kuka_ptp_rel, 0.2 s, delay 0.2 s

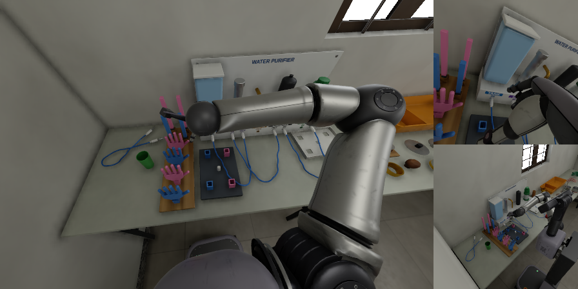R joints 123 39 76 125 72 83 -51, 464 -24 264, 22 31 -92, 83 -56 0, 61, tips 12 -10 103, 13 89 104, 5 37 62, -8 34 56. Torso joints 808. Base. Head -11 53. Camera 122 -20 623, 59 -11 -80, -19 -98 0

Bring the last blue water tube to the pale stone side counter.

PTP_REL {A1 0.04, A2 0.32, A3 -0.02, A4 0.20, A5 -0.03, A6 -0.05, A7 -0.08}
GRIP(60.2)
SET_base({forward 16.1, left 28.8, turn_left 6.29})
